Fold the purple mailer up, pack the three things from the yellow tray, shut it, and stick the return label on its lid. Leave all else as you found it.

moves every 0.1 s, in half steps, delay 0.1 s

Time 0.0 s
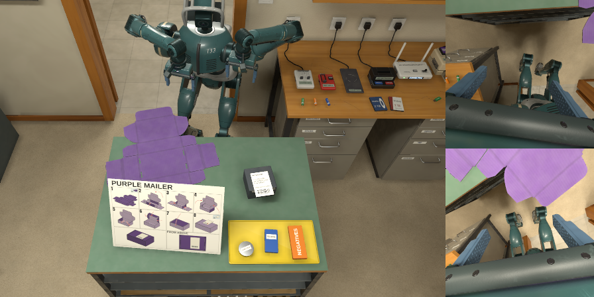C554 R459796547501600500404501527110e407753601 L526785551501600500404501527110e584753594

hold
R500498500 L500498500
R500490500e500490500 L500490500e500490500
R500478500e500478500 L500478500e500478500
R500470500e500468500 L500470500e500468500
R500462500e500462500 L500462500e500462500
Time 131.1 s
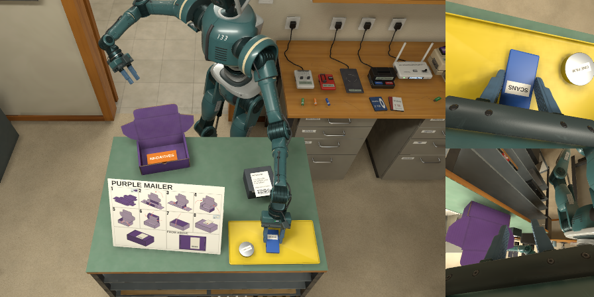C554 R401813573558566452542526587040e404772667 L559847385498589454400500504051e565797485

L491418517500504500500
L479416536500510500500
L464432561500518500500
L452458580500524500500
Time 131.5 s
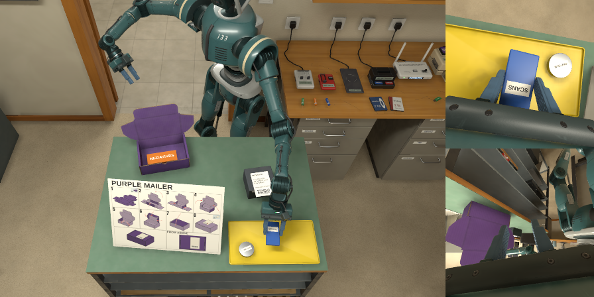C554 R401813573558566452542526587040e404772667 L556831389497588453400500507051e570796487

L444478591500526500500
L442484595502526499500
L442486595503526501500
L442486595501526502500
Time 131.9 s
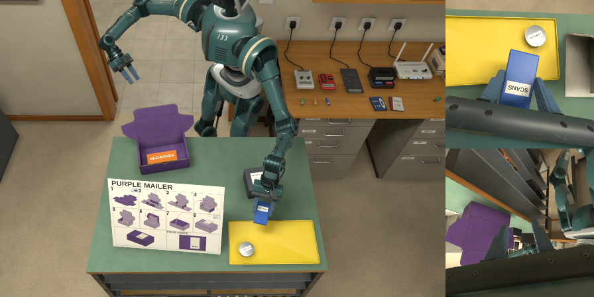C554 R401813573558566452542526587040e404772667 L544823409488588454404501527051e576805498

L443486596500528500500
L443484596502528499500
L439486594503526501500
L435488591501526502500
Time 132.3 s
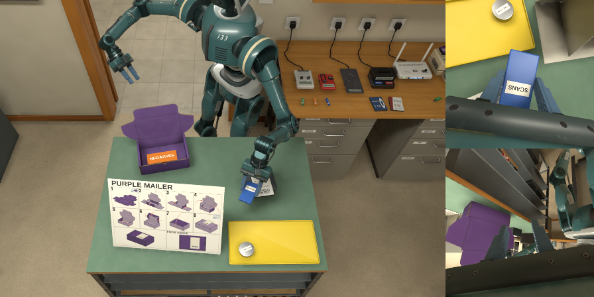C554 R401813573558566452542526587040e404772667 L533820427480588457410501543051e578809505

L432490589500528500500e489518520
L427492585502530499500
L418494578501528502500
L414498571501528502500
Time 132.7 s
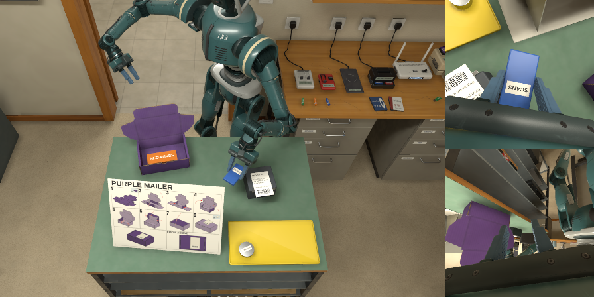C554 R401813574558566452542526587040e404771667 L519818446473588462420501560051e577813509

L410502564500528500500
L405504559500528500500
L400506552501528502500
L400506547501526502500
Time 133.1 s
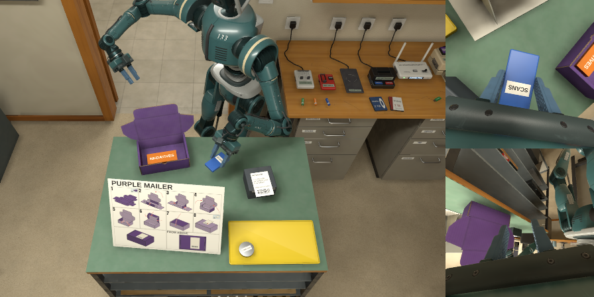C554 R401813573558566452542526587040e404772667 L499818460466589469434501575051e570814506

L400508543501526502500
L399508541500526500500
L398510539500526500500e422506490
L397512538501526502500
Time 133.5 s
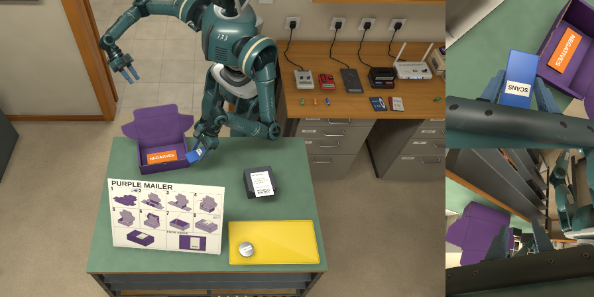C554 R401813573558566452542526587040e404772667 L477820470460589477450501587051e556814501

L396512536499526503500
L396512533498526501500
L395514531500526500500
L402512527501524502500
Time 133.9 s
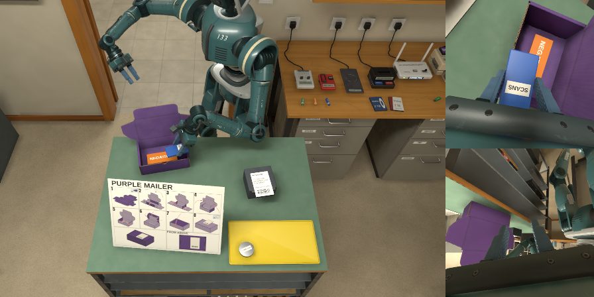C554 R401813573558566452542526587040e404772667 L455823478456589485468500595051e540814500

L438508518499516503500
L478502506
hold
hold
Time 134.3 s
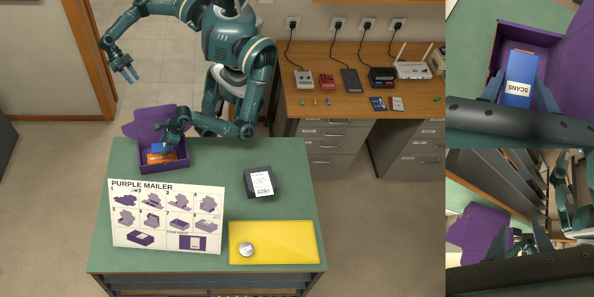C554 R401813573558566452542526587040e404772667 L441825482454588490480500598051e530813500

L490532506
L478562510
L483574507
L494568501
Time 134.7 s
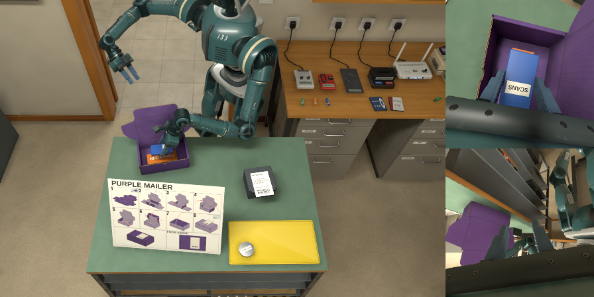C554 R401813574558566452542526587040e404772667 L439832483454588490480500598051e530814502

L500550500
L500528500500500500512
L500512500
hold
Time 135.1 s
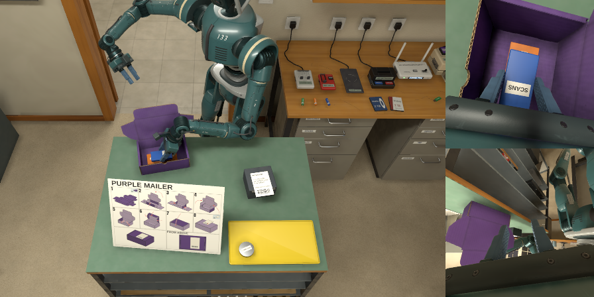C554 R401813573558566452542526587040e404772667 L438843483454588490480500598052e532817505

L500500500
hold
hold
L500464500
L504428500
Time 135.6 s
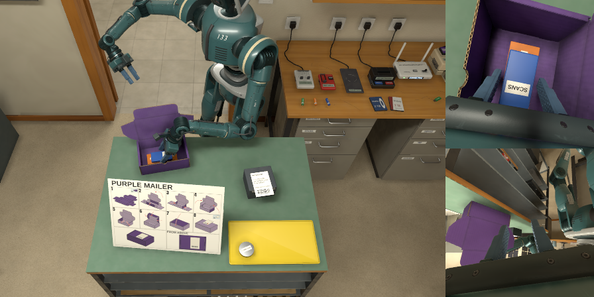C554 R401813573558566452542526587040e404772667 L438843483454588490480500598063e532817505

L519414496
L538424489
L566448478500492500500
L587472470500484500500
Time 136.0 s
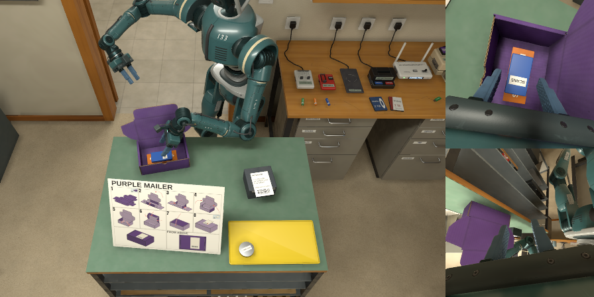C554 R401813574558566452542526587040e404772667 L442827482454588490479500598063e531813501

L595486465500482500500e574508500
L596488462501482502500e576506504
L597488459498482501500e579502504
L597488459498482501500
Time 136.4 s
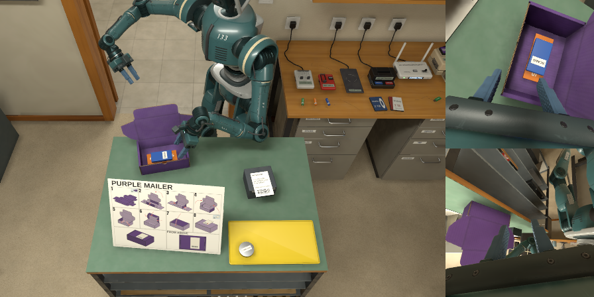C554 R401813574558566452542526587040e404772667 L462822474455588484467500594063e546814500

L595488456500482500500
L593488452500482500500
L589490445498482501500
L586492440498480501500e553492515
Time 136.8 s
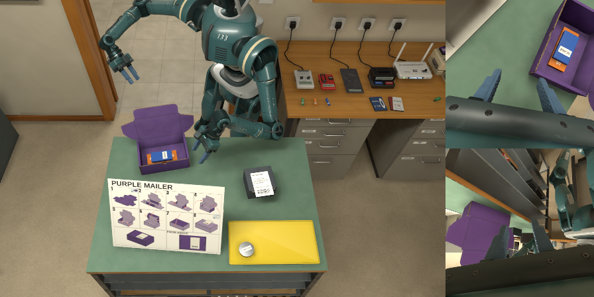C554 R401813574558566452542526587040e404772667 L483819465457587477455501589063e563813501

L582494435500480500500e542492512
L578498428500480500500e536492509
L573502422498480501500
L568504418498480501500
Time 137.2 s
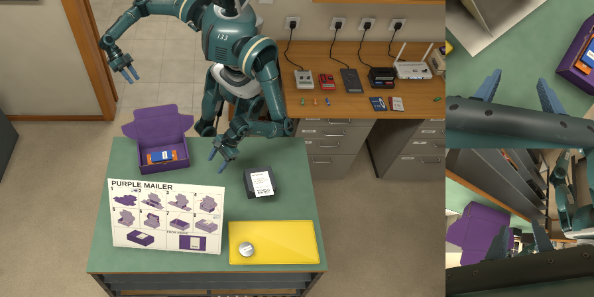C554 R401813574558566452542526587040e404771667 L501817451459587471442501582063e573811503

L563506414498482501500
L558510410498482501500
L555510407498480501500
L553510408498480501500
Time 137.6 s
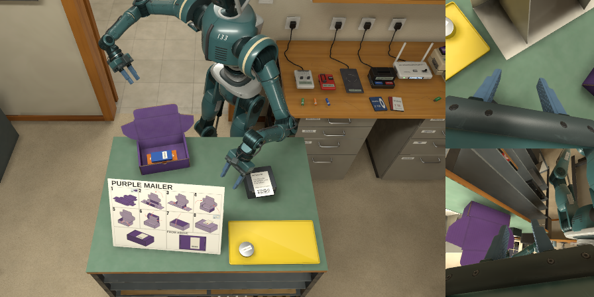C554 R401813574558566452542526587040e404771667 L515819432463586465432501573063e576808502

L552510407498482501500
L552510407498482501500
L552510407497480502500
L553512408497480502503
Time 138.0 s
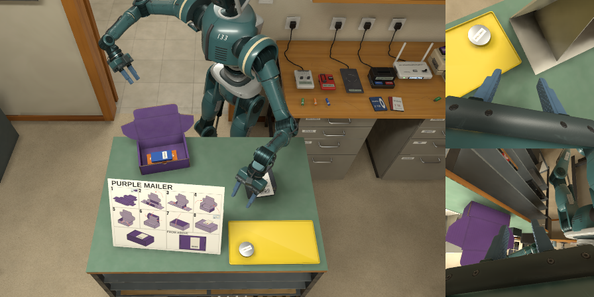C554 R401813573558566452542526587040e404771667 L527821412468585459422500563063e575803496

L552514407498480501500
L544520409498480501514
L522538422498480501500
L501552439497482499500
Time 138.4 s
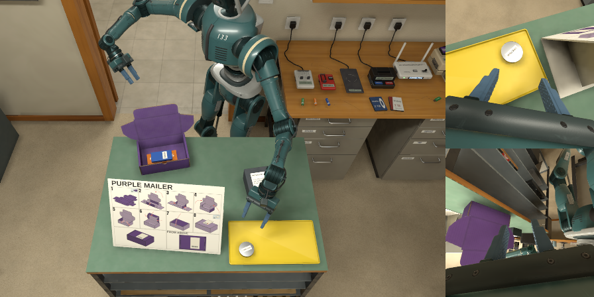C554 R401813573558566452542526587040e404771667 L538825393472585454414499551075e571797488

L494538466497490499500
hold
L497500499
hold
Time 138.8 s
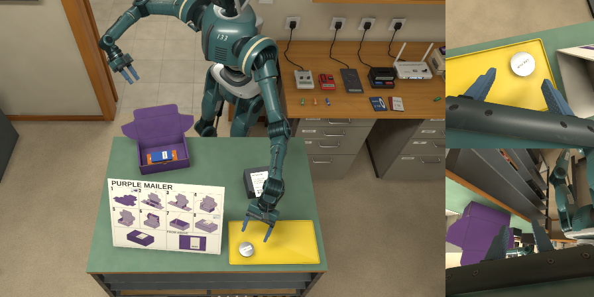C554 R401813573558566452542526587040e404771667 L539832385476584452410500544080e565795484

L495506496
L486530480
L477554465
L477556460
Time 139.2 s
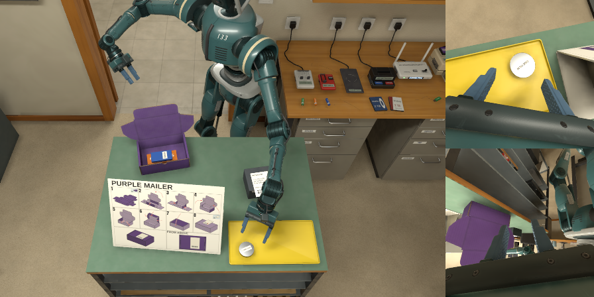C554 R401813574558566452542526587040e404771667 L537835383476584451410500544080e563794483

L482546466
L490530478
L495518487
L499508494
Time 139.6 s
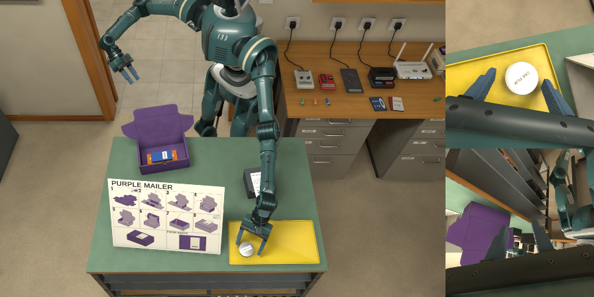C554 R401813573558566452542526587040e404771667 L533845377476584452411500545080e551787477

hold
hold
L500502500500500500466
hold
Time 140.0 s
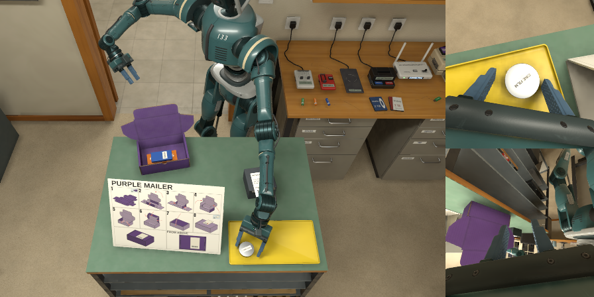C554 R401813574558566452542526587040e404771667 L533846376476584452411500545080e549785476

hold
hold
hold
hold
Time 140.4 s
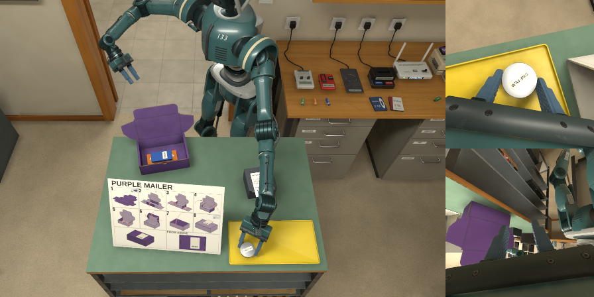C554 R401813573558566452542526587040e404771667 L533847376476584452411500545058e549785476

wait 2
L500470500
L499438505
L493416520500504500500
L484416540500508500500
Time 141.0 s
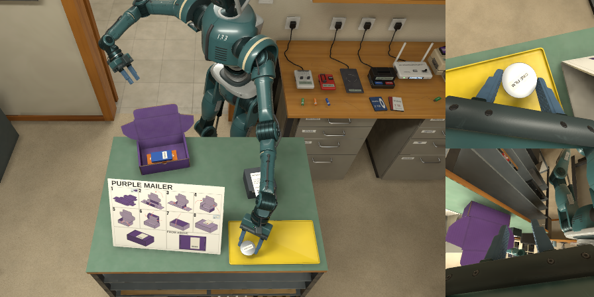C554 R401813573558566452542526587040e404771667 L533840376476584452410500544058e552787477

L472436567500514500500
L463462591501518502500
L459478603501520502500
L458484606503520501500
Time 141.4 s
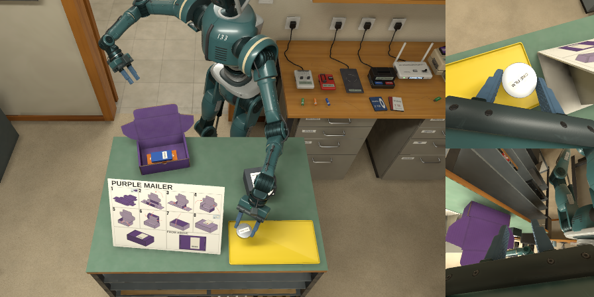C554 R401813573558566452542526587040e404771667 L528826389472584453414501552058e564796484

L457486604503520501500e526540545
L457486604500520500500
L459486603500520500500
L459486603503520501500
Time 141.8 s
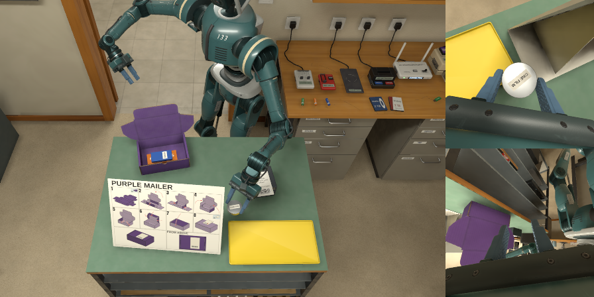C554 R401813573558566452542526587040e404772667 L519822411466584457423501563058e571805495

L457488604503520501500
L456488603500522500500
L450488601500522500500
L447490599503520501500
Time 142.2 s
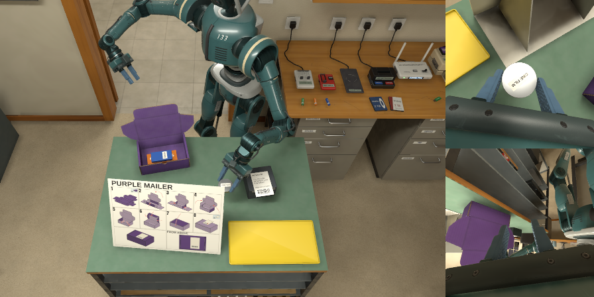C554 R401813573558566452542526587040e404772667 L510819433460584463433501574058e574810502

L439494594503520501500e483518515
L431498587500522500500e475516508
L421500579500522500500e465514500
L413504570501520502500
